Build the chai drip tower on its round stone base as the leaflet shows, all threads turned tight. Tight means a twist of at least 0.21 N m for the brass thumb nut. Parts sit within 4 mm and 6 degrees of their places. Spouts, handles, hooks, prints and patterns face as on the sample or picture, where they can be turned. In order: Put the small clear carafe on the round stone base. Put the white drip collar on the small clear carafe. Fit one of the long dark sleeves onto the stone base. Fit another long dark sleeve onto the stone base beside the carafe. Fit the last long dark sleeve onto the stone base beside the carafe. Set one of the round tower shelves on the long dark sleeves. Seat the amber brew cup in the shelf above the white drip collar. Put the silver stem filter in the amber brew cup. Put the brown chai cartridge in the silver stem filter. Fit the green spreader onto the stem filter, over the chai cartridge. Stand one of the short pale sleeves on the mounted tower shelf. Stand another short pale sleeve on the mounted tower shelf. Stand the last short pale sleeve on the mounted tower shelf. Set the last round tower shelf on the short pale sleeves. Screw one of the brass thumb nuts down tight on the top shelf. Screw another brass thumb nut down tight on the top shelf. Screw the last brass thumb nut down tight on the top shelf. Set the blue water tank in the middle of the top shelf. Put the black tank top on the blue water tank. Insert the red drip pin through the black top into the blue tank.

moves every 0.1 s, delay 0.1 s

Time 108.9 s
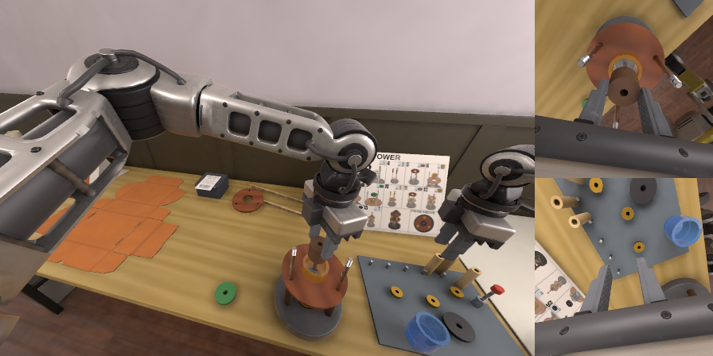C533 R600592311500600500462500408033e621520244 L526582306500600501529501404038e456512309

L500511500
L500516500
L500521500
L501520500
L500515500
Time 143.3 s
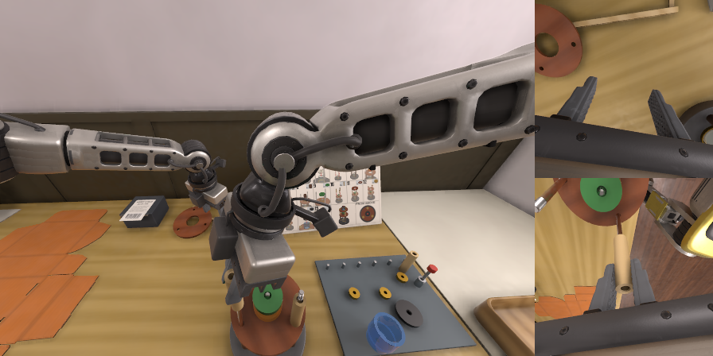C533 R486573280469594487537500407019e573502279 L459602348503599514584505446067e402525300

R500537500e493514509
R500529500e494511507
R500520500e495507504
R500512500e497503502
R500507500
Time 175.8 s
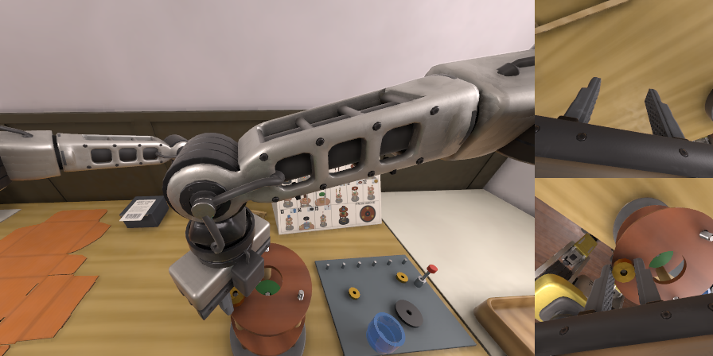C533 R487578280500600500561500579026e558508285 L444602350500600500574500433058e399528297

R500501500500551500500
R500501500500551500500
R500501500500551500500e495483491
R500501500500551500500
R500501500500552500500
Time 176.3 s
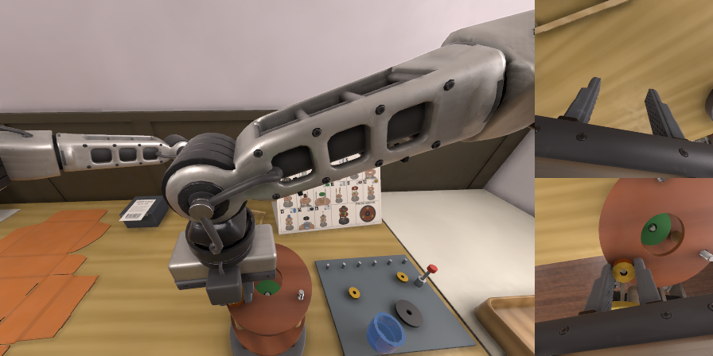C533 R487578280500600501600500502026e556500281 L444602350500600500574500433058e399528297

R500501500500552501500e493483489
R500501499500551501500
R500501499500551500500
R501501499500551500500e490483486
R501501499500551501500
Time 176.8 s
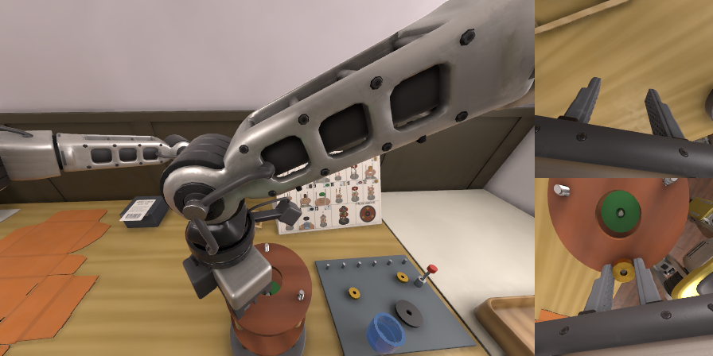C533 R487578280500600501557501418026e552491275 L444602350500600500574500433058e399528297

R501501499500551501500e488483483
R501501499500551500500
R501501499500551500500
R501501499499551500500
R501501499499551500500
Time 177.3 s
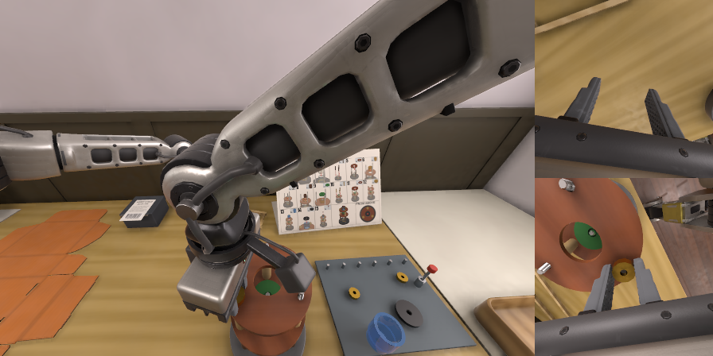C533 R487578280499600501464500407026e546482266 L445602350500600500574500433058e399528297

R501501499500551500500e487491485
R501501499500551500500e493496493
R501501499499551500500e498500499
R501501499499551500500e499501501 L500500500
R501501499499548500500e501502503
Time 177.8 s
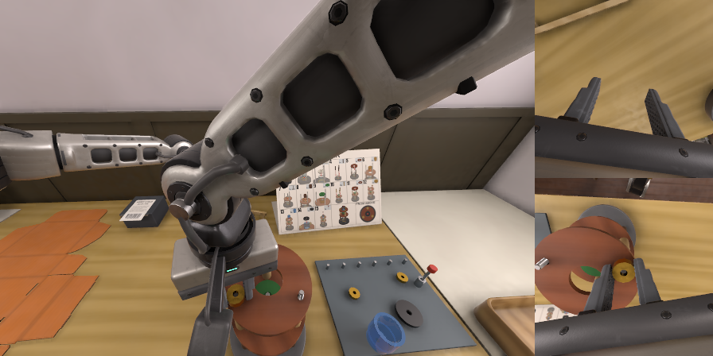C533 R487578280499600501403499477026e541478260 L445602350500600500574500433058e399528297

R500501499499530500500
hold
R500501499500501500500
hold
R500501499500496500510
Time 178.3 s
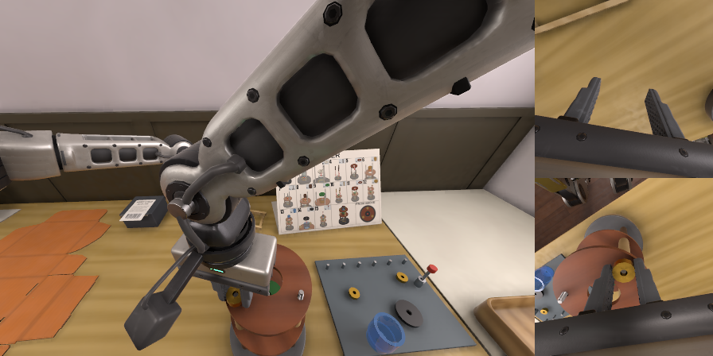C533 R487578281500600501403500524026e541478260 L444602350500600500574500433058e399528297

R500501499500477500508
R500501500500457500500
R500500500500449500500
R500500500500448500500
R500500500500447500500
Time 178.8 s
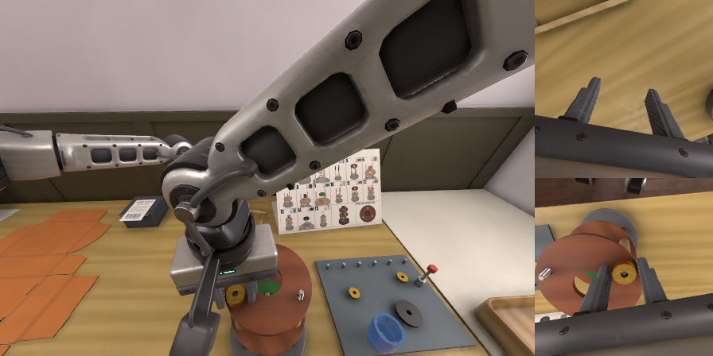C533 R487578280500600500404500471034e545483266 L444602350500600500574500433058e399528297

R500500500500447500500
R500500501500448500500
R500500500500448500500
R500500500501448500500
R500500500501447500500
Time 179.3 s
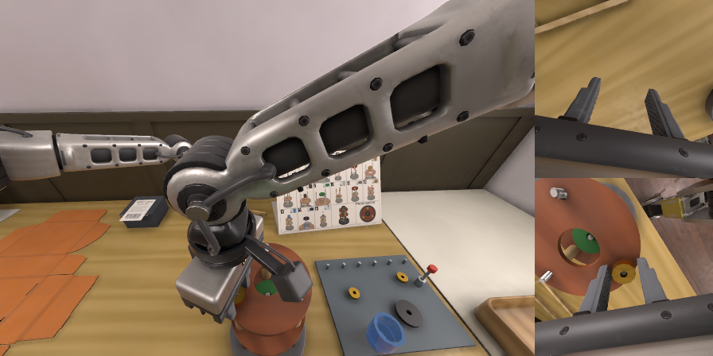C533 R487578280499600500473500404034e553493276 L444602350500600500574500433058e399528297

R500500500500447499500e505515510
R500500500500448499500
R499500500500448500500
R499500500500447500500
R500500500500447500500e503513506
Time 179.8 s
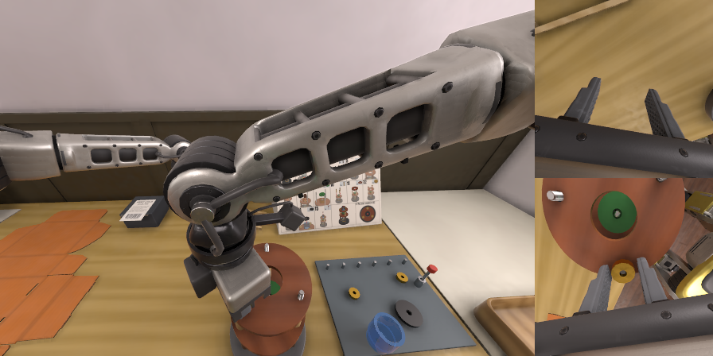C533 R487578280500600500567501426034e557502282 L444602350500600500574500433058e399528297

R500500500500448500500
R500500500501448500500
R500500500500447499500
R500500500500447499500
R500500500500447500500e502511504
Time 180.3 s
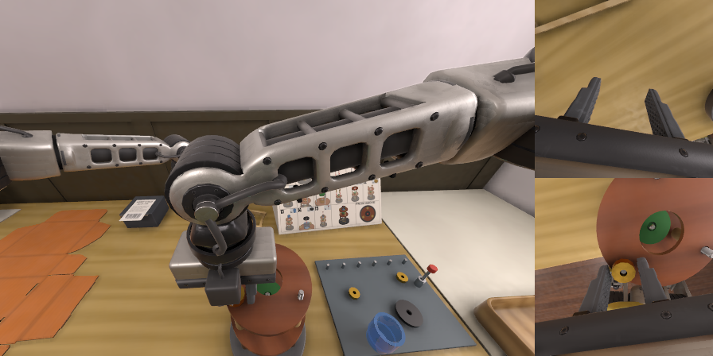C533 R487578280500600500599500517034e558510286 L444602350500600500574500433058e399528297

R500500500500447500500
R500501500501448500500
R500501500501448500500
R500500500500451499500
R500500500500469499500
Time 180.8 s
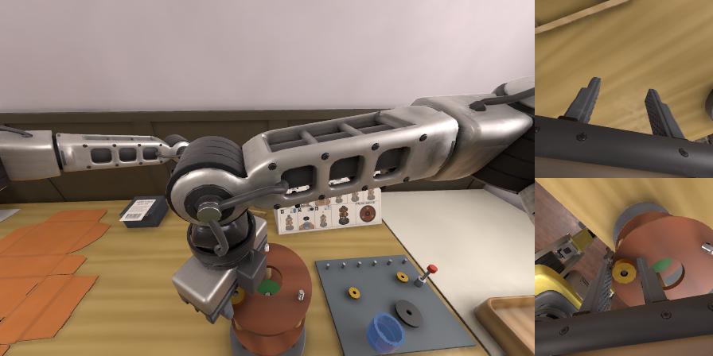C533 R487578280499600501539500592034e559517288 L444602350500600500574500433058e399528297

hold
hold
hold
R500500500500522500483e500492498
R500500500500544501500
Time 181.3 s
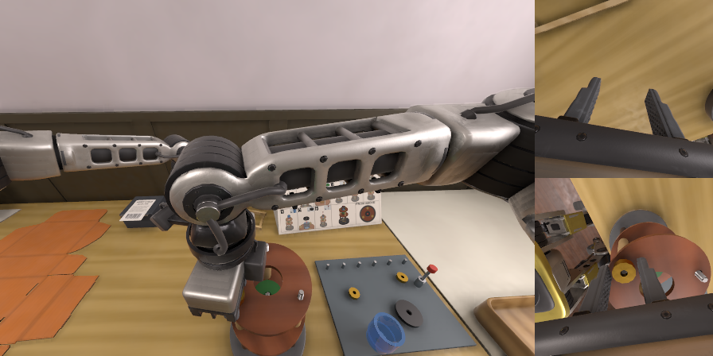C533 R487578280500600501513500599034e559518288 L444602350500600500574500433058e399528297

R500500499500552501500
R500500500499553500500
R500500500499553500500e498486495
R500500500500553501500 Le501496500
R500500500500553501500
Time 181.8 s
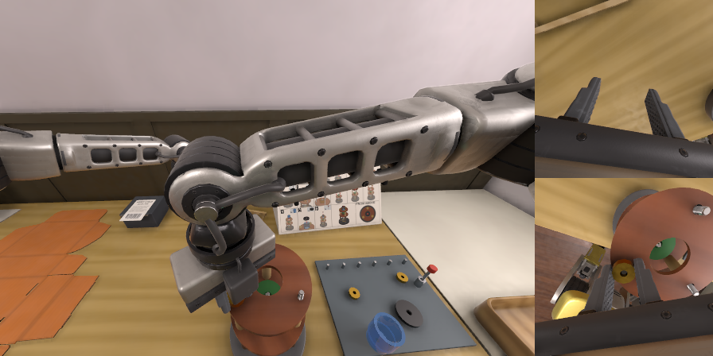C533 R487578280500600500587500549026e558512286 L444602350500600500574500433058e399528297

R500500500500553501500
R500500500500553501500
R500500500500553501500
R500500500500553501500e497484492
R500500500500552501500
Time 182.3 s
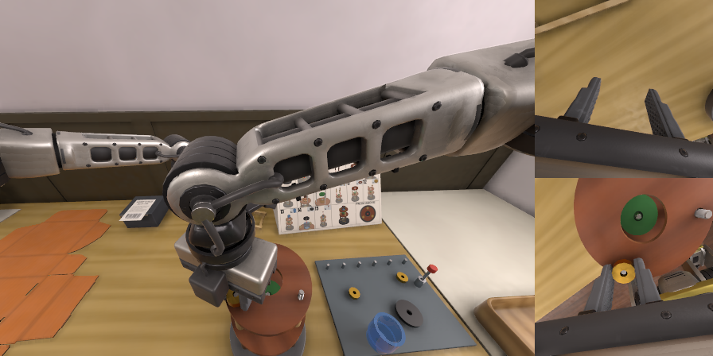C533 R487578280500600500588500452026e557505284 L444602350500600500574500433058e399527297

R500500500500552501500
R500500500500553501500e495482490
R501500499500553500500
R501500499500553500500
R501500499500553500500
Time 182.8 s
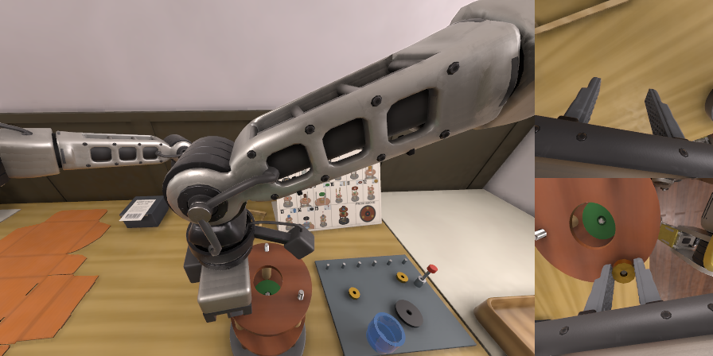C533 R487578280500600500507500400026e554496279 L444602350500600500574500433058e399527297

R501500499500552500500
R501500499500552500500e489482485
R501500499500553500500
R501500499500553500500
R501500499500552500500
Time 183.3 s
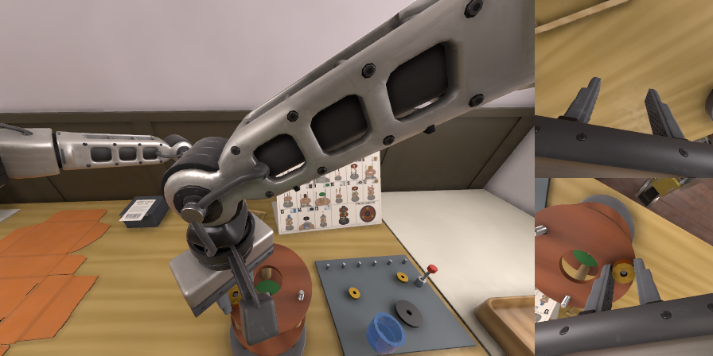C533 R487578280500600501420500441026e549487271 L444602350500600500574500433058e399527297

R501500499500552500500
R500500499500549501500
R500500499500531501500
Re495496494
R500500499500501500500
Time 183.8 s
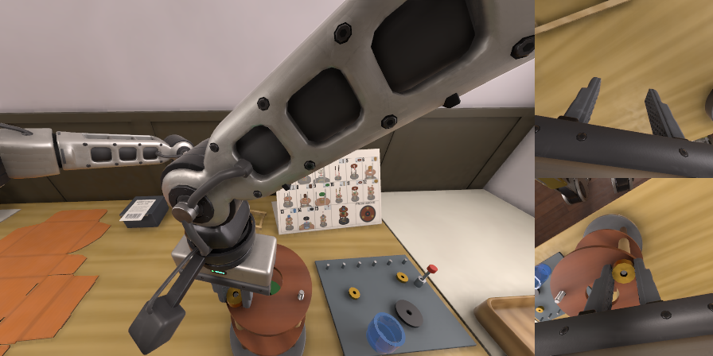C533 R487578281500600501403499522026e543480263 L444602350500600500574500433058e399527297

hold
R500500499499496500510
R500500499500477500508
R500499500500457500500
R501500500500449500500
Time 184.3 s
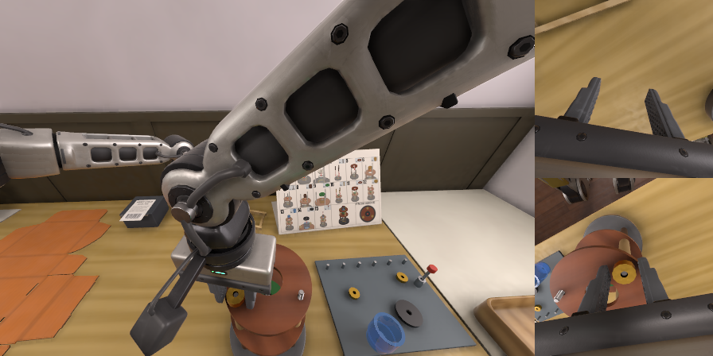C533 R487579280500600501400500509034e543481264 L444602350500600500574500433058e399527297

R500500501500448500500
R500500500500448500500
R500500500500447500500
R500500500501447500500e509515513
R500500500501448500500
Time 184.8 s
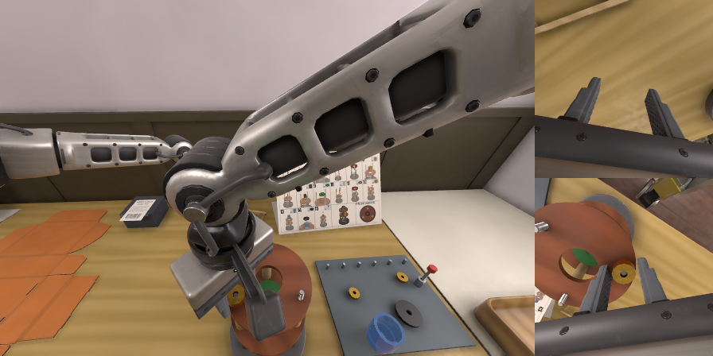C533 R487579280500600500438500422034e551490274 L444602350500600500574500433058e399527297

R500500500500448499500
R500500500500447499500
R500500500500447500500
R500500500500448500500e506515508
R500500500500448500500
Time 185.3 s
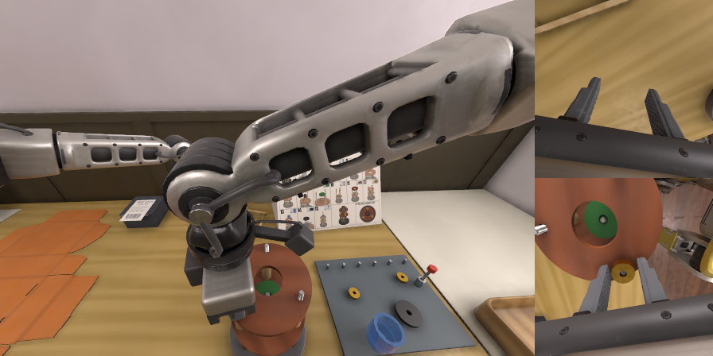C533 R487578280500600500533501406034e556500281 L444602350500600500574500433058e399527297

R500500500500447500500
R500500500500447499500
R500501500500448499500e501512506
R499500500500448500500
R500500500500447500500
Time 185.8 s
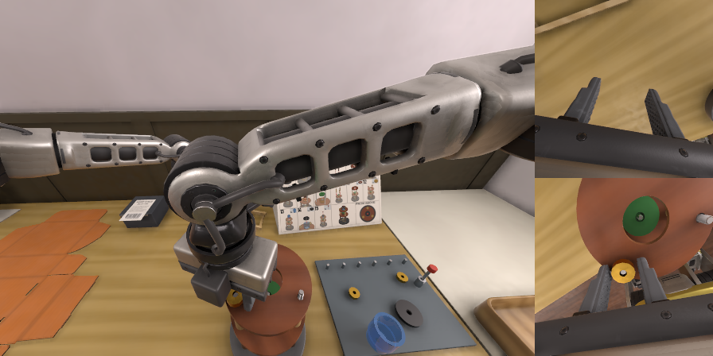C533 R487578280500600500597500477034e558508285 L444602350500600500574500433058e399527297

R500500500500447500500
R500500500501447500500
R500500500501448500500e501510503
R500500500500448499500
R500500500500447499500
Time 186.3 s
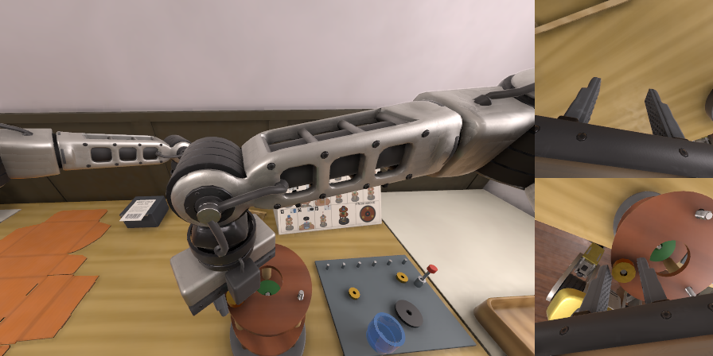C533 R487578280499600501572500569034e559515287 L444602350500600500574500433058e399527297

R500501500500451500500
R500500500500470500500
R500500500500489500500
Re499496499
hold
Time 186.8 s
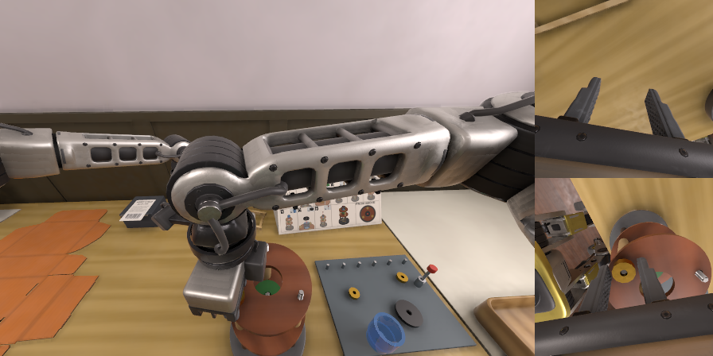C533 R487578280499600500513500599034e559519289 L444602350500600500574500433058e399527297

hold
R500500500500523500483
R500500500500545500500
R500500500500552500500
R500500500500553500500
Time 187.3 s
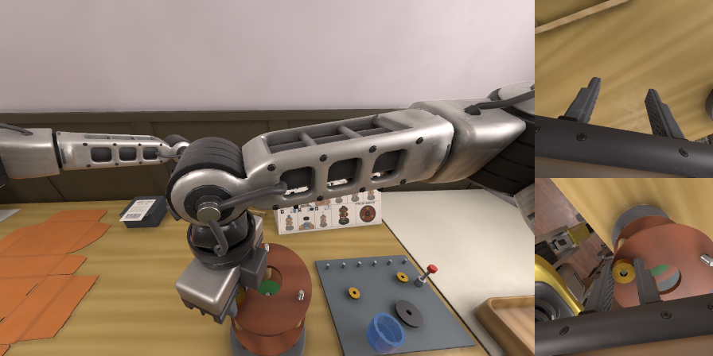C533 R487579280500600500544500590026e559517288 L444602350500600500574500433058e399527297

R500500500500553500500e499487496
R500500500500553501500
R500500500500553501500
R500500500500553501500e498485494
R500500500500553501500
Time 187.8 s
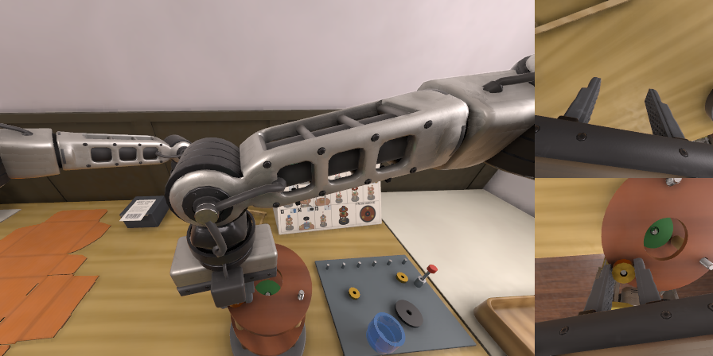C533 R487579280500600501599500511026e558511286 L444602350500600500574500433058e399527297

R500500500500552501500
R500500500500552501500
R500500500500553501500e497484492
R500500500500553501500
R501500500500553500500
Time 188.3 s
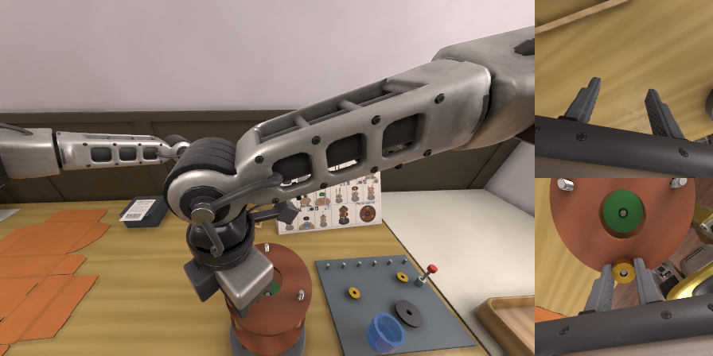C533 R487579280500600500562500422026e556502282 L444602350500600500574500433058e399527297

R501500499500553500500e494482490
R501500499500552500500
R501500499500552500500
R501500499500553500500
R501500499500553500500e490482484
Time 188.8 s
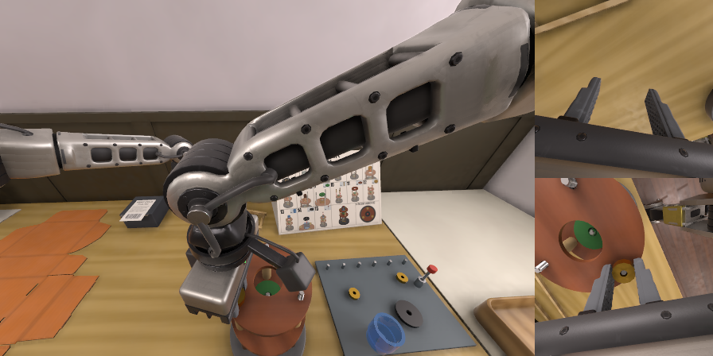C533 R487579280500600500468500405026e553494277 L444602350500600500574500433058e399527297

R501500499500553500500
R501500499500553500500
R501500499500552501500
R501500499500552501500
R501500499499549500500e485485482
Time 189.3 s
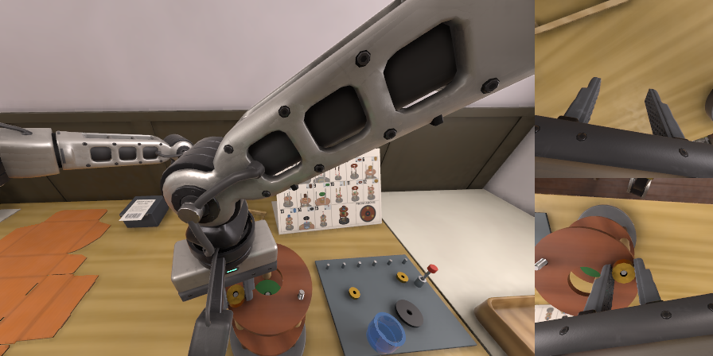C533 R487578280499600501403500477026e547484268 L444602350500600500574500433058e399527297

R500500499499531500500
hold
R500500499500501500500
hold
R500500499500496500510
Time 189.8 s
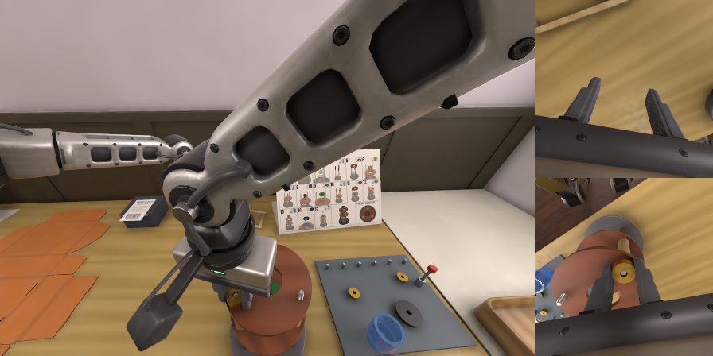C533 R487579280499600500403499524026e543480263 L444602350500600500574500433058e399527297

R500500499500477500508
R500500499500457500500
R501500500500449500500
R500500501500448500500
R500500500501448500500
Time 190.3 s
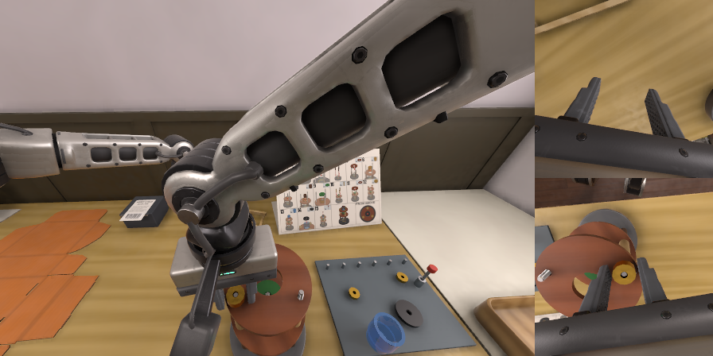C533 R487579280499600500404499471034e547485269 L444602350500600500574500433058e399527297

R500500500501448500500
R500500500500447499500
R500500501500447499500e508516512
R500500500500448500500
R500500500500448500500
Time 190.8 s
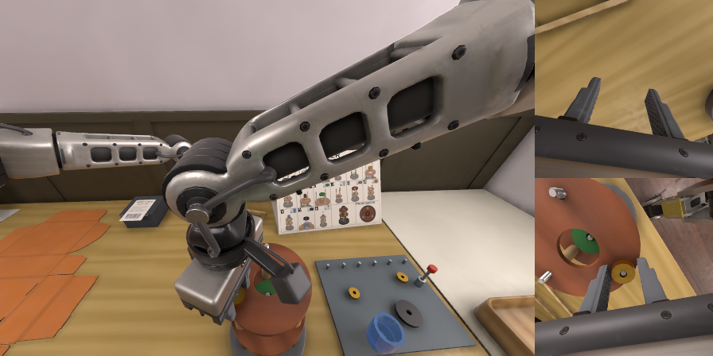C533 R487579280500600500473500404034e553494277 L444602350500600500574500433058e399527297

R500500500500447500500
R500500500500447500500e505514508
R500500500500447500500
R500500500501448500500
R499500500501448500500
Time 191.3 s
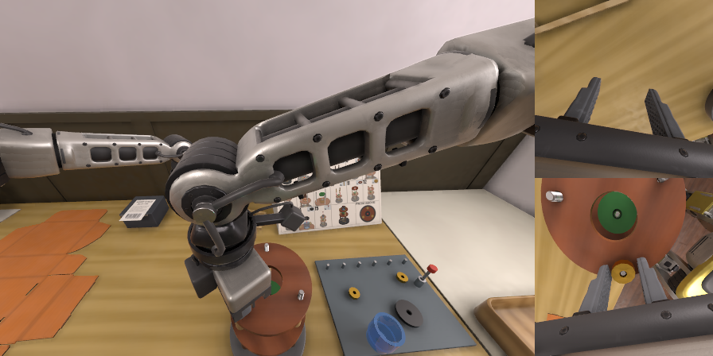C533 R487579280499600500567500426034e557503283 L444602350500600500574500433058e399527297

R500500500500447499500
R500500500500447499500e501512505
R500500500500448500500
R500500500500447500500
R500501500500447500500
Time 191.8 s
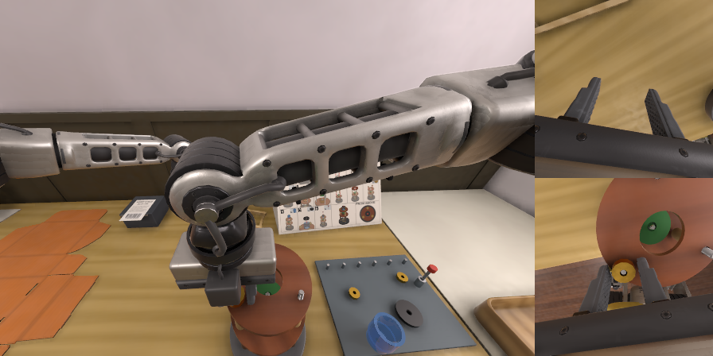C533 R487578280499600500599501516034e558511286 L444602350500600500574500433058e399527297

R500500500501448500500
R500500500501447499500e500509503
R500500500500447499500
R500500500500451499500
R500500500500470500500
